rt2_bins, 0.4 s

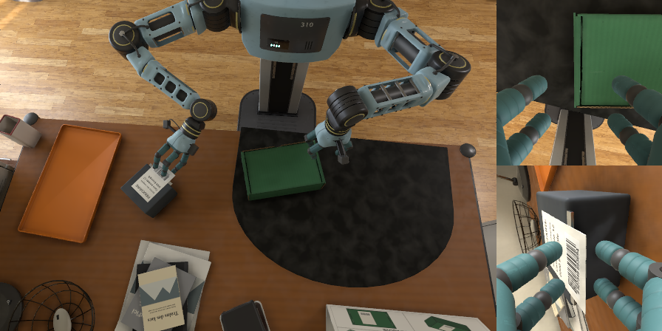R 522 -363 77, 70 -53 -47, -37 29 -88, 26, tips 19 -21 131, 19 21 131, -19 21 132, -19 -21 131. L 460 109 181, 0 0 -100, 24 -97 0, 52, tips 19 34 131, 19 -34 131, -19 -33 131, -19 34 131. Base. Camera 817 -61 980, -34 -5 -94, -9 100 -2

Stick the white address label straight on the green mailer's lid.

0 128 129 128 128 128 128 196 128 128 128 128 128 128 128 128 128 128 128 128 128 128 128 128 128 128 137 128 128 128 128 128 128 128 128 128 128 128 128 128 128 128
